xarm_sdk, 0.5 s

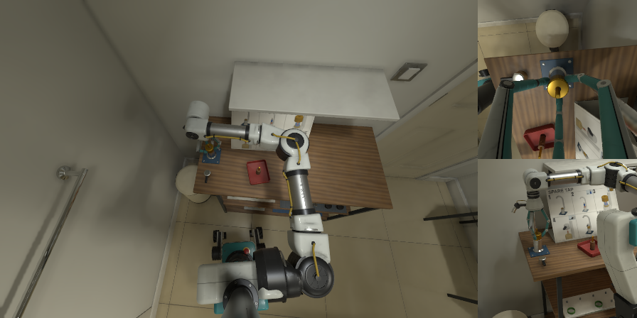R 611 119 92, 0 0 -100, 73 -68 0, 37, tips 0 -24 198, 24 10 199, -18 16 199. Camera 157 -7 946, 41 -3 -91, -7 -100 0
arm.set_servo_cartesian([611.4, 119.3, 91.7, 179.8, -0.1, 46.8])
arm.set_gripper_position(179)
arm.move_thumb(0.0, -24.0, 198.1)
arm.move_index(24.0, 9.7, 198.6)
arm.move_middle(-18.4, 16.1, 198.7)

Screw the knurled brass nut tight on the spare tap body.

arm.set_servo_cartesian([612.6, 118.5, 92.7, 179.9, -0.1, 48.3])
arm.set_gripper_position(56)
arm.move_thumb(0.0, -23.1, 198.1)
arm.move_index(23.8, 9.9, 199.6)
arm.move_middle(-17.7, 15.9, 198.8)
